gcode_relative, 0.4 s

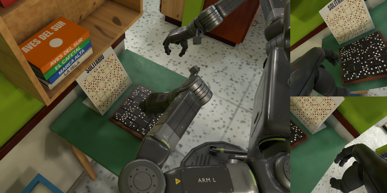R 427 -262 131, 0 0 -100, 100 -1 0, 36, tips 15 22 125, 24 72 125, 7 72 125, -10 40 66, -21 39 60. L 403 52 140, 0 0 -100, -100 -3 0, 64, tips 15 -7 124, 24 -86 125, 7 -86 125, -10 -40 66, -21 -39 60. Base. Camera 301 473 877, 19 -53 -83, -94 -34 0

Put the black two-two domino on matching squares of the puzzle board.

M2
